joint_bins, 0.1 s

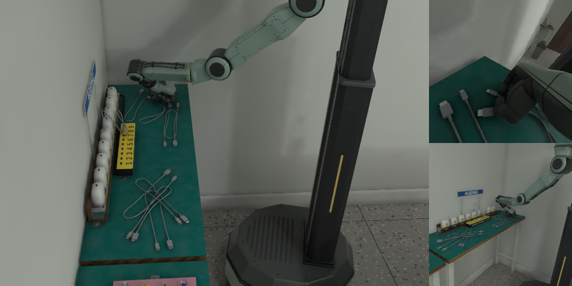R joints 4 40 45 -36 -106 152, 638 -193 -2, 16 -32 -93, -89 -46 0, 4, tips 22 40 129, 24 74 130, 8 52 89, -13 48 80. Torso joints 653. Base. Camera 143 1732 1114, 11 -82 -56, -99 -16 4

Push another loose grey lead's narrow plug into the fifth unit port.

128 128 128 128 128 128 7 127 129 128 128 128 128 128 128 128 128 128 128 128 128 128 128
